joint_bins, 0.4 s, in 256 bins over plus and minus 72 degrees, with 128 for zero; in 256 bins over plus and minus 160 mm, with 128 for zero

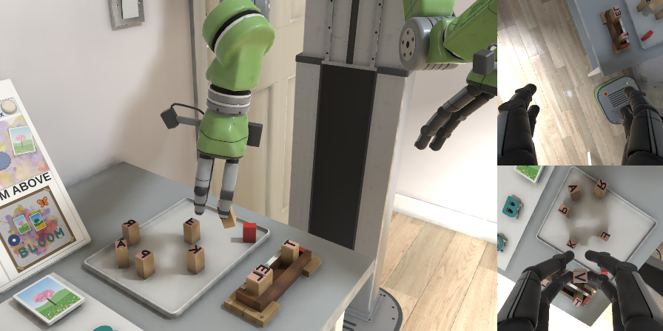R joints -29 -4 55 50 130 121 -41, 505 -9 115, 12 -11 -99, -89 -46 -6, 15, tips 18 -16 147, 18 15 146, -18 17 147, -18 -17 147. L joints 36 -32 52 106 125 161 143, 365 323 209, 26 -14 -96, -47 -88 0, 126, tips 18 74 147, 18 -74 147, -18 -74 147, -18 74 147. Torso joints 801. Camera 1004 335 485, -78 -44 -45, -50 87 0

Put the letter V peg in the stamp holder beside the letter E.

116 129 124 129 132 105 100 30 128 128 128 128 128 128 128 128 128 128 128 128 128 128 128 128 128 128 128 255 128 128 128 128 128 128 128 128 128 128 128 128 128
